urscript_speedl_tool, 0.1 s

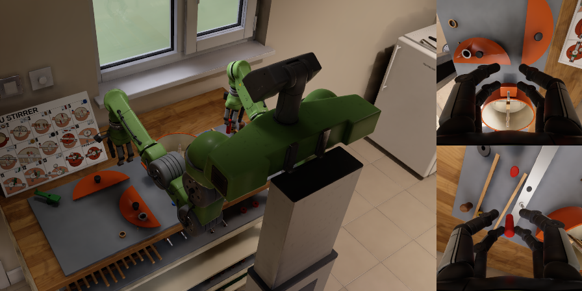R 147 1204 1548, 0 100 0, -42 0 -91, 34, tips 18 -25 147, 18 25 147, -18 15 149, -18 -15 149. L -278 1166 1254, -1 100 0, -57 0 82, 31, tips 18 23 146, 18 -23 147, -18 -23 147, -18 23 147. Base. Camera 1367, 4 65 76, 100 -7 0

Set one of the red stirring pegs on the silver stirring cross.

speedl(in_tool([-0.196, 0.202, -0.103, -0.02, 0.02, 0.63]), a=5) # right
rq_move(187) # right
set_thumb([0.000, 0.000, 0.000]) # right
set_index([0.000, 0.000, 0.000]) # right
set_middle([0.000, 0.000, 0.000]) # right
set_ring([0.000, 0.000, 0.000]) # right
speedl(in_tool([0.000, 0.000, 0.000, 0.00, 0.00, 0.00]), a=5) # left
rq_move(192) # left
set_thumb([0.000, 0.000, 0.000]) # left
set_index([0.000, 0.000, 0.000]) # left
set_middle([0.000, 0.000, 0.000]) # left
set_ring([0.000, 0.000, 0.000]) # left
set_base([0.000, 0.000, 0.00])
